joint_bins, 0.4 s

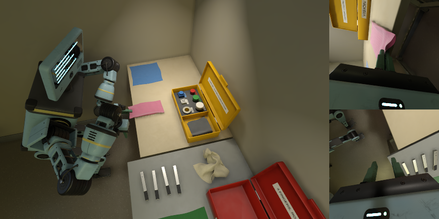R joints 152 64 -85 114 115 -111 -19, 420 -321 1002, -1 1 -100, 96 -27 -1, 40. L joints 140 -8 -121 123 37 -105 49, 465 -30 814, 92 2 -38, -38 0 -92, 2. Torso joints 271. Base. Camera 559 -802 1793, 12 59 -80, 97 -23 -3

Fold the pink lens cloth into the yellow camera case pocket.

128 128 128 128 128 128 128 92 127 127 128 129 128 126 129 0 128 128 128 128
